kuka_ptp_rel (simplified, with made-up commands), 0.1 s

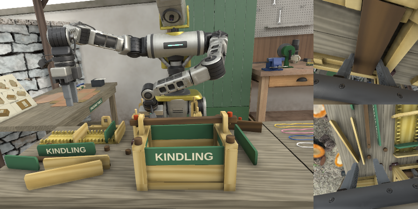R joints 114 47 -121 70 -70 84 -78, 530 -361 257, 0 0 -100, -100 -8 0, 35. L joints 72 -10 -108 80 -88 72 -90, 257 -121 27, -29 1 -96, -1 -100 0, 50. Torso joints 457. Base. Camera 1173 2 433, -95 -10 -30, -9 99 -7

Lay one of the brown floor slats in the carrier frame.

R: PTP_REL {A1 -0.04, A2 -0.02, A3 0.00, A4 -0.07, A5 0.01, A6 0.00, A7 -0.05}
L: PTP_REL {A1 -0.17, A2 -0.09, A3 -0.11, A4 -0.26, A5 -0.06, A6 -0.09, A7 -0.14}
L: GRIP(39.7)
